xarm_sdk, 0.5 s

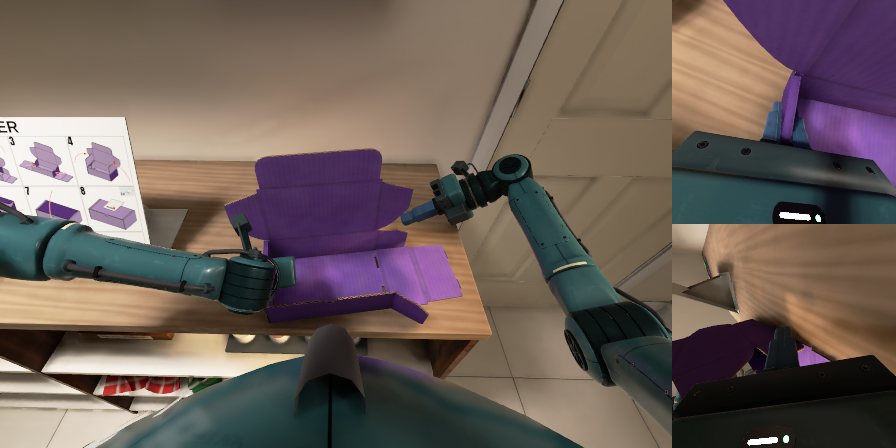R 547 -160 55, 2 83 -56, 18 -55 -81, 0. L 443 124 29, 63 8 -77, 11 -99 -1, 9. Base. Head -1 48. Camera 108 -1 524, 67 -1 -74, -1 -100 0
right.set_servo_cartesian([547.0, -159.6, 55.2, -124.4, -9.1, 4.8])
right.set_gripper_position(0)
left.set_servo_cartesian([442.6, 124.0, 28.7, -179.2, -39.3, 5.9])
left.set_gripper_position(69)
base.move(0.0, 0.0, 0.0)
head.move(-0.8, 47.7)

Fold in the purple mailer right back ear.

right.set_servo_cartesian([516.1, -149.8, 35.1, -126.8, -16.5, 6.2])
left.set_servo_cartesian([442.9, 126.0, 25.3, -178.6, -39.7, 5.4])
left.set_gripper_position(0)
head.move(-0.9, 47.7)
